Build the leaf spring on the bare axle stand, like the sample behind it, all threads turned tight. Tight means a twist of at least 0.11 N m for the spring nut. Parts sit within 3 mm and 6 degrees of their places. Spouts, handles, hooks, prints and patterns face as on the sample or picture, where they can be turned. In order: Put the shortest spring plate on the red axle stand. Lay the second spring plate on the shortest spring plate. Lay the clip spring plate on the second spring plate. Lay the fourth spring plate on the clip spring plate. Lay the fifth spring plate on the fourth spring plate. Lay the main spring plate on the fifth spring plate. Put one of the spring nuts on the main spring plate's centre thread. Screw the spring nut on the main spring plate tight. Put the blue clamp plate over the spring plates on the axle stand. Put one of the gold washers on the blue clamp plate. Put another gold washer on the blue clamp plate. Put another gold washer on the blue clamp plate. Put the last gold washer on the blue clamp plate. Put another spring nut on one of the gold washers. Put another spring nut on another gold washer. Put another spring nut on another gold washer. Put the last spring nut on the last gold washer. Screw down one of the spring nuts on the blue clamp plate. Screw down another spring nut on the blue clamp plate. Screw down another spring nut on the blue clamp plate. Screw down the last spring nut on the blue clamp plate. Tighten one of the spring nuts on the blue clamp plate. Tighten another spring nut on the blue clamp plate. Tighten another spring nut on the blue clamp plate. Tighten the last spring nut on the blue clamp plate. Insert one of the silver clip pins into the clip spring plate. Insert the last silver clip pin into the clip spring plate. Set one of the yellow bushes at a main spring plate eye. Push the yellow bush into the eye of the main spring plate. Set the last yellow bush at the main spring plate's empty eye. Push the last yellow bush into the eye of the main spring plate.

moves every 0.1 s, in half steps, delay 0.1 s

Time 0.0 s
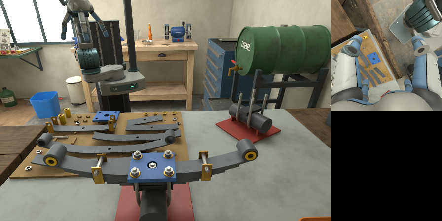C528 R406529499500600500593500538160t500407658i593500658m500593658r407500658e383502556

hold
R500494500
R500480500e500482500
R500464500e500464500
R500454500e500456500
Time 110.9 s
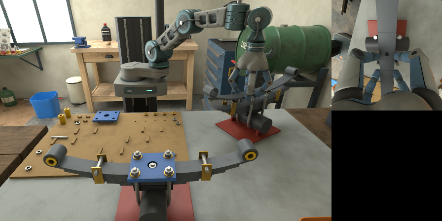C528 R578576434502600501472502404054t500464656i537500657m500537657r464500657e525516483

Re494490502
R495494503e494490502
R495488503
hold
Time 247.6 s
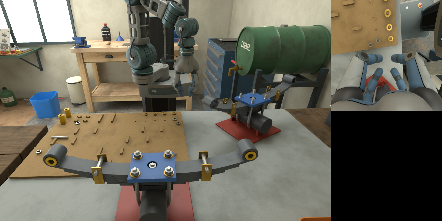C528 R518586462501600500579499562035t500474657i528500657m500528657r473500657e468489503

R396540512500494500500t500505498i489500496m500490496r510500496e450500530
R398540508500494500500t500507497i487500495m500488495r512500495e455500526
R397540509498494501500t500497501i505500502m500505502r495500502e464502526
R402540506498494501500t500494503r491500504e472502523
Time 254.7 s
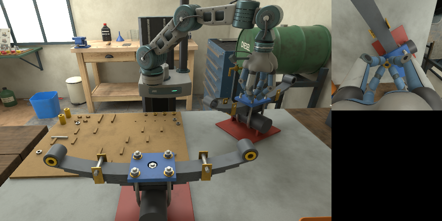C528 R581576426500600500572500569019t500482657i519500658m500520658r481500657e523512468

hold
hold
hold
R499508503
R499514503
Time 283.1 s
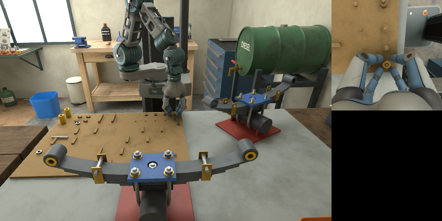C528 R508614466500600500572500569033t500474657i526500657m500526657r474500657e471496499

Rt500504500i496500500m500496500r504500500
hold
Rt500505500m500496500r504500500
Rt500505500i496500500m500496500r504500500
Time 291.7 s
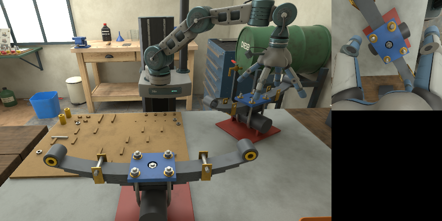C528 R597574435500600500572500569160t500406657i619500642m500593658r380500641e535514472

R489468505491500489500t500511500m500489500
R471450514489502490500t500511500i501500500m500489500
R448454526493504493500t500512500m500489500
R425476539t500511500m500489500
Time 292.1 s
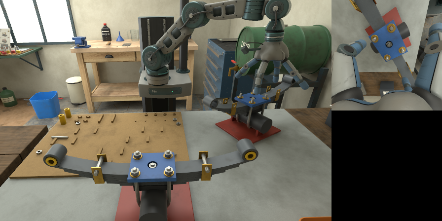C528 R595568436506600495573499569140t500421658i624500638m500580658r376500638e529508476

R408496545499504498500t500511500m500489500
R404508550500506500500t500511500m500489500
R404514550t500511500m500489500
R402516547501504502500t500511500m500489500
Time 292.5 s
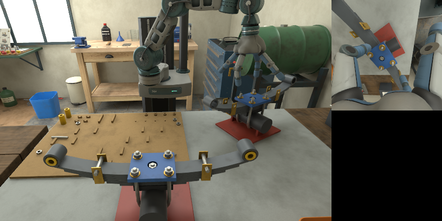C528 R577565445508599492575499566112t500436658i624500638m500567658r376500638e508499484

R400516541501506502500t500512500m500489500
R398516534501506502500t500512500m500488500
R396518527502504503500t500512500m500488500
R395518518502504503500t500513500m500488500
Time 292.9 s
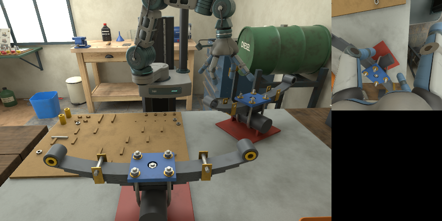C528 R556569455508599491577500563085t500450658i624500638m500554658r376500638e487492493

R394518506499506503500t500513500m500487500
R392518496499506503500t500513500m500487500
R393518486500506504500t500513500m500487500
R397516476500506504500t500512500m500487500
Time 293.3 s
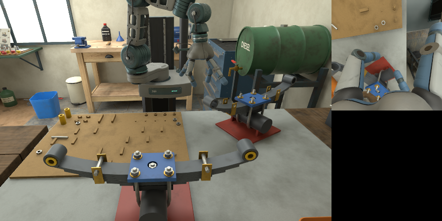C528 R533573457506599491580501560055t500466658i624500638m500540658r376500638e470490500

R398516468t500506500m500487500
R400518462499504503500t500502499m500497499
R400518460498506504500t500511496i498500501m500486494r502500501
R402516458499506506500t500502500i500500499m500495500r500500499
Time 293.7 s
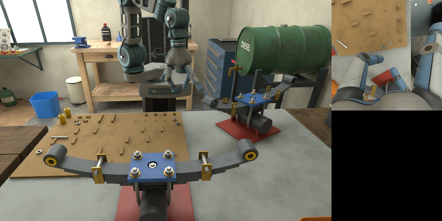C528 R511577450504599491582502558032t500476658i624500638m500527658r376500638e460489506

R402516458499506506500t500508497i498500501m500486495r502500501
R402518458499506503500t500512493i496500504m500478489r504500504
R402518458499506503500t500497501i500500501m500502502r500500501
R401516457499506503500i502500499r498500499
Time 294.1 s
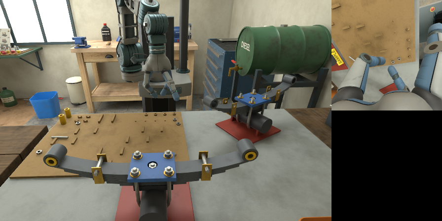C528 R489581442501600490584504554009t500485654i622500639m500513653r378500639e457489507

R402516458499504503500
R400518460499504503500
R400518460498506504500m500503501e478514474
R401516457498506504500
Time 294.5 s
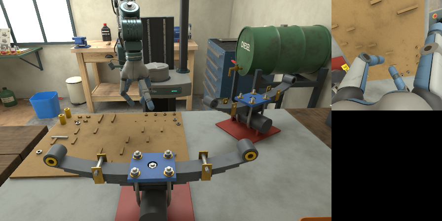C528 R467584433500600491586505551023t500478657i623500639m500520657r377500639e454490504

R402516458499506503500
R404518457499506503500
R402518458499506503500
R400516460499506503500
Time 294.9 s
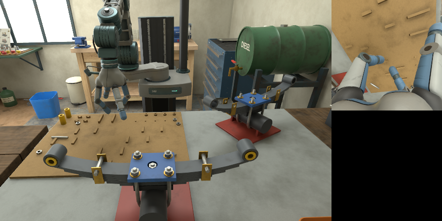C528 R446588424497600491588507548024t500478657i624500639m500522658r376500639e448494496

R400516460
R401518457499504503500
R401518457499506503500
R404516457499506503500
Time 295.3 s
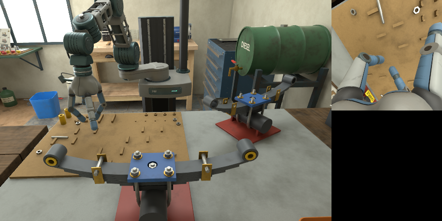C528 R424592415496600491589507545025t500478657i624500639m500522658r376500638e441499486

R404516457498506501500
R402516458498506501500
R401520457501506502500
R405524456504504500500
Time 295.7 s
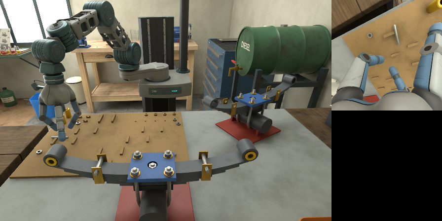C528 R403596407496600492591507541025t500478657i624500639m500522658r376500638e432509476

R417530460505504497500
R433536470505504497500
R456536480507504496500
R481528489507502496500
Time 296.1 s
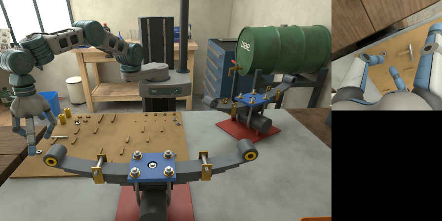C528 R385602399498600497592503539025t500478657i624500639m500522658r376500638e422526463

R494516494
R499506498503500501500
hold
hold
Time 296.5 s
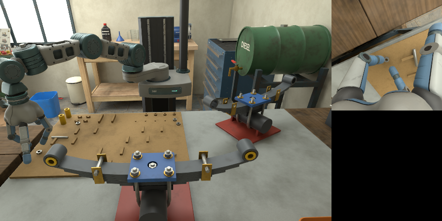C528 R382606398500600501593500538025t500478657i624500639m500522658r376500638e421536458

hold
hold
R503520498500502500500
R507540496
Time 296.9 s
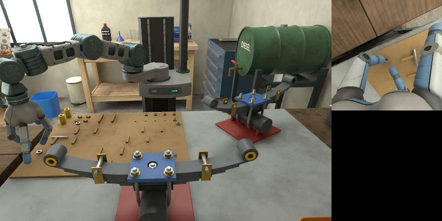C528 R382606398500600501593500538025t500478657i624500639m500522658r376500638e421535458

R505544497
R501534497
R500520500
hold
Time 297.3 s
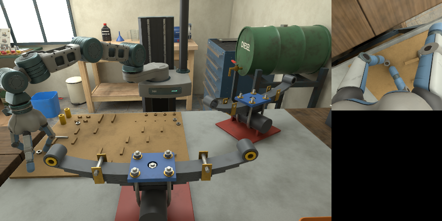C528 R383614397500600501593500537024t500478657i624500639m500522657r376500638e421538457

hold
Rt500504500m500496500
hold
Rt500504500m500495500
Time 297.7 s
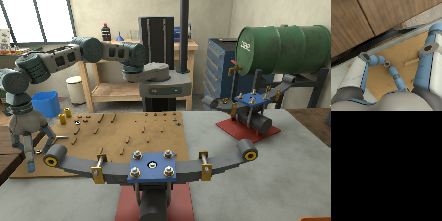C528 R383614397500600500593500537022t500480657i624500639m500521657r376500638e421538457

Rt500504500m500495500
Rt500504500
Rt500504500m500496500
Rt500500499m500499500
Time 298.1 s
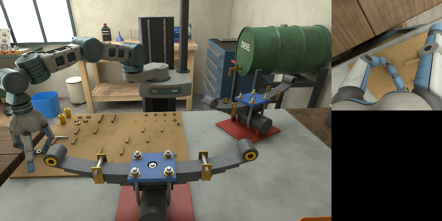C528 R383614397500600500593500537014t500484657i624500639m500517657r376500638e421538457

R500510500t500512493i499500501m500481489r501500501
Rt500523484i496500504m500465474r504500504
Rt500529480i493500506m500458465r507500506
Rt500523485i493500506m500464472r507500506
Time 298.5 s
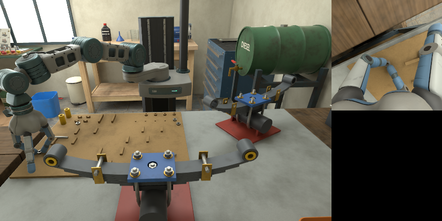C528 R383614397500600500593500537000t500490653i622500640m500510653r378500640e421538457

Rt500518489i493500506m500470477r507500506
Rt500519488i493500505m500469476r507500505
Rt500519487m500468475
Rt500520487m500467474
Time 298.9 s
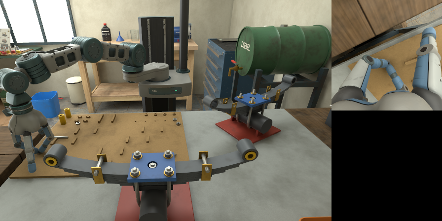C528 R383614397500600500593500537000t500491653i613500647m500509653r387500647e421538457

Rt500520486i495500503m500467473r505500503
R498502501t500521485i493500504m500466471r507500504
R498494501
R500486500t500522484i493500504m500465469r507500504
R500480500t500523483i493500504m500464468r507500504
